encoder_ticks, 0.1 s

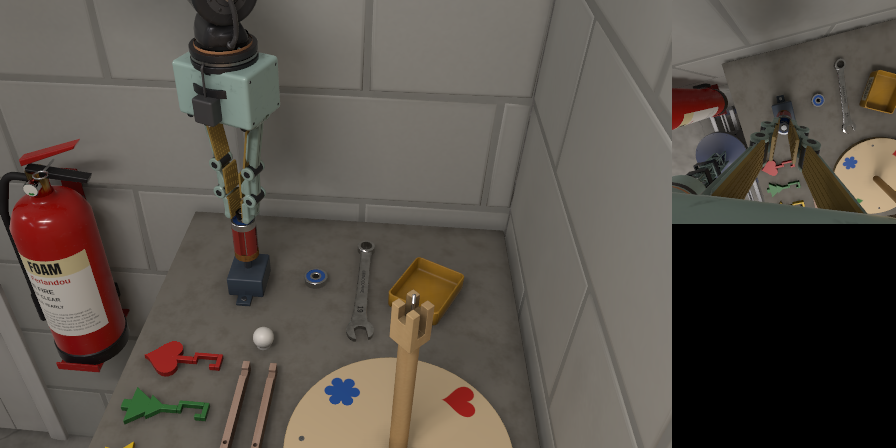R joints -31 36 101 0 44 142, 691 398 169, 0 0 -100, 94 -35 0, 18. Torso joints 145. Base. Camera 924 -375 756, -9 78 -62, 99 11 0
1695,2452,3193,2049,2547,3660,18,145,0,0,2048

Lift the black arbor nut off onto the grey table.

1695,2452,3193,2049,2547,3659,9,145,0,0,2048
